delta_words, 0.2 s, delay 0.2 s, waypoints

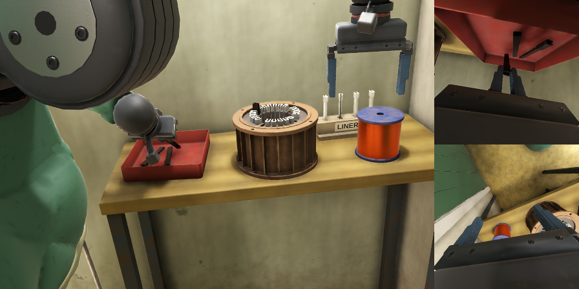R 255 239 706, 0 100 0, -99 0 17, 110. L -178 403 948, 13 62 77, -98 0 17, 15. Base. Camera 492, -4 42 91, 99 10 0

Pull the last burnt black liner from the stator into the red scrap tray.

R up 1 tipaway 0 L left 1 near 1 tipaway 0 open 15 B500500500
